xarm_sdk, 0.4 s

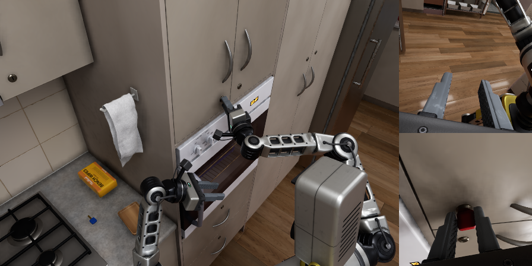R 597 -2 504, 99 -7 12, -10 20 97, 23. L 350 145 380, -8 -91 -40, -100 6 8, 36. Camera -146 426 1135, 68 -30 -67, -40 -92 0
right.set_servo_cartesian([596.9, -2.1, 503.6, 83.0, 10.8, 84.8])
right.set_gripper_position(177)
left.set_servo_cartesian([350.2, 145.4, 380.1, 169.2, -66.0, -83.3])
left.set_gripper_position(278)

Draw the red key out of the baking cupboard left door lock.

right.set_servo_cartesian([595.9, -1.7, 505.3, 86.4, 5.0, 85.8])
right.set_gripper_position(0)
left.set_servo_cartesian([350.6, 145.8, 379.9, 169.1, -66.0, -83.2])
